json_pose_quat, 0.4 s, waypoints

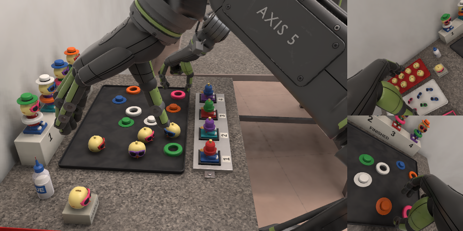R 458 -230 74, 3 -1 -100, 95 -30 3, 52, tips 15 13 124, 24 80 125, 6 80 125, -10 41 64, -22 39 59. L 498 308 302, 0 0 -100, -100 0 0, 96, tips 15 12 123, 21 -106 124, 4 -106 125, -13 -107 122, -28 -104 102. Base. Camera 398 653 530, 7 -84 -54, -100 -8 0
{"right": {"position": [0.458, -0.230, 0.074], "rotation": [0.011, 0.807, 0.591, 0.009], "gripper": 0.052, "thumb": [0.015, 0.013, 0.124], "index": [0.024, 0.080, 0.125], "middle": [0.006, 0.080, 0.125], "ring": [-0.010, 0.041, 0.064], "little": [-0.022, 0.039, 0.059]}, "left": {"position": [0.498, 0.308, 0.302], "rotation": [0.000, 0.707, -0.707, -0.001], "gripper": 0.096, "thumb": [0.015, 0.012, 0.123], "index": [0.021, -0.106, 0.124], "middle": [0.004, -0.106, 0.125], "ring": [-0.013, -0.107, 0.122], "little": [-0.028, -0.104, 0.102]}, "base": [0.000, 0.000, 0.000]}

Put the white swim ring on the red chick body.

{"right": {"position": [0.567, -0.185, 0.070], "rotation": [0.000, 0.642, 0.767, -0.001], "ring": [-0.010, 0.040, 0.066], "little": [-0.021, 0.039, 0.060]}, "left": {"rotation": [0.001, 0.707, -0.707, -0.001]}}
